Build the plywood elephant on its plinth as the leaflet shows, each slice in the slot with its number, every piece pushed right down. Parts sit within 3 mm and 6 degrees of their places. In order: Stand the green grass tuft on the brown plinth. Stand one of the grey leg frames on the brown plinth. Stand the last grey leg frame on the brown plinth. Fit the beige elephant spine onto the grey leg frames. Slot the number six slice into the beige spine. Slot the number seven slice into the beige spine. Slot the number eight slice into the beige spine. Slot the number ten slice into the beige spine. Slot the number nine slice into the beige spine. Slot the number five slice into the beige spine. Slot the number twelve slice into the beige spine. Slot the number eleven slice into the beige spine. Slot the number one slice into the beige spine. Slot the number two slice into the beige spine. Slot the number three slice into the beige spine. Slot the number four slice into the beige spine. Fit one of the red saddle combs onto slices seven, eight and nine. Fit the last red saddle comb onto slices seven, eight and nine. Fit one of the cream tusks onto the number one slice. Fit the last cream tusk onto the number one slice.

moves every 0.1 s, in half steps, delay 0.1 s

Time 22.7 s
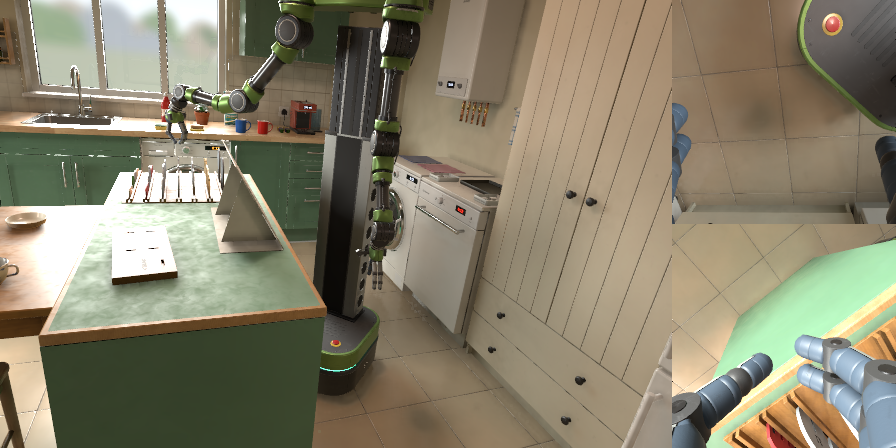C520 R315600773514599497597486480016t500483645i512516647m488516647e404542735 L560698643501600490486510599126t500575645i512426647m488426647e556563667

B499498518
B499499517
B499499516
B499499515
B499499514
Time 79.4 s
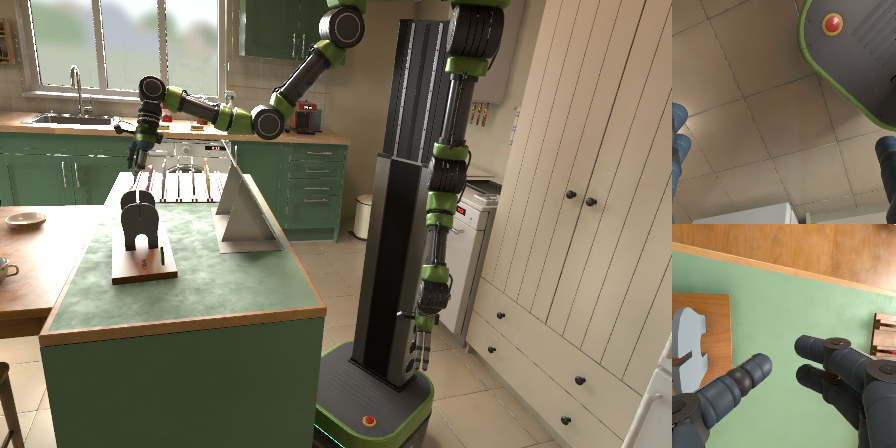C520 R354584572457589517450461577016t500483645i512516646m488515647e450545601 L585698525499600490511510599126t500575645i512426647m488426647e588563549

R469514628531468516500
R474512631533468511500
R481512633535468510500
R488512635534468506500
R494514636534468503500
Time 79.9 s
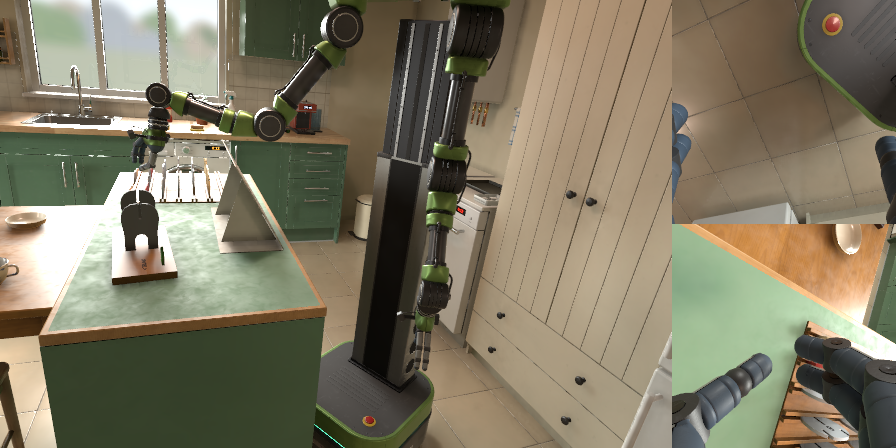C520 R348587600445579525439441552016t500483645i512516646m488515647e452547609 L585698525499600490511510599126t500575645i512426647m488426647e588563549

R502512636533468499500
R508512637533468496500
R515512636532468491500
R518512636532468489500
R524512634531468484500
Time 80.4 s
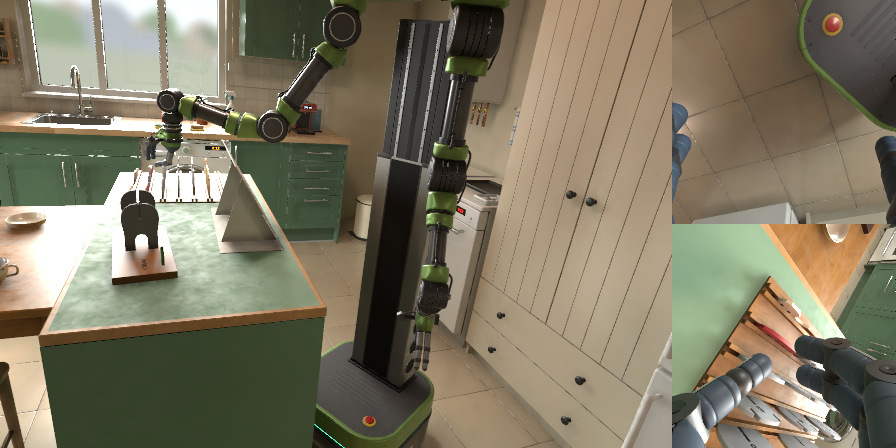C520 R349590629441575529427434521016t500483645i512516646m488515647e455549617 L585698525499600490511510599126t500575645i512426647m488426647e588563549

R529512635529470481500
R535512632526470478500
R538510633526472475500
R541510630524472472500
R546510629522474471500
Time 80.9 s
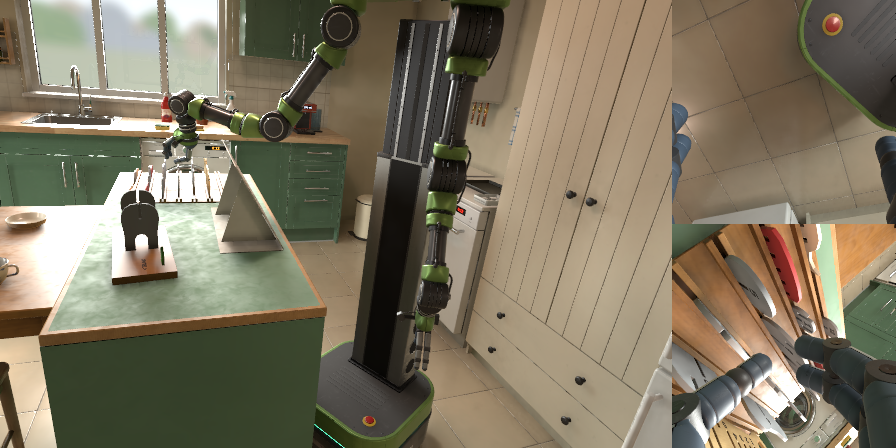C520 R356593658446578531416446492016t500483645i512516646m488515647e456550625 L585698525499600490511510599126t500575645i512426647m488426647e588563549

R547510628520474468500
R551510627519476466500
R554508627516478463500
R556512623513480463500
R554518611510482463500
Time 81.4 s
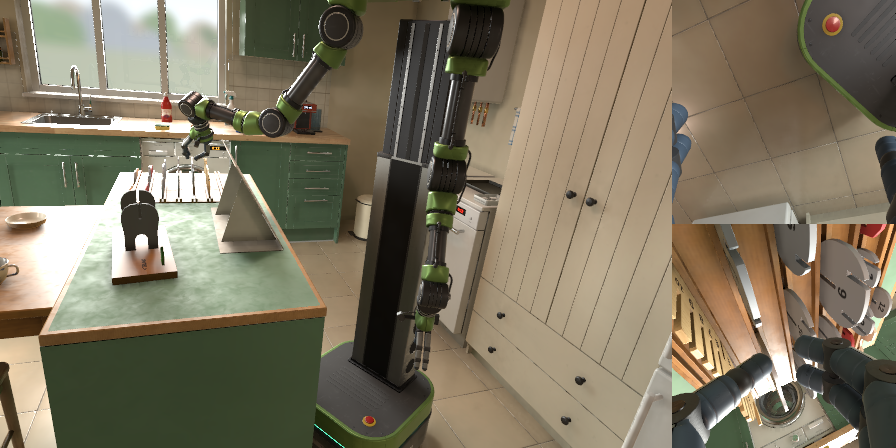C520 R366596685461586533409471470016t500483645i512516646m488515647e454547634 L585698525499600490511510599126t500575645i512426647m488426647e588563549

R547524594507484468500
R534532565506490476500
R522536539504494486500
R513528518
hold
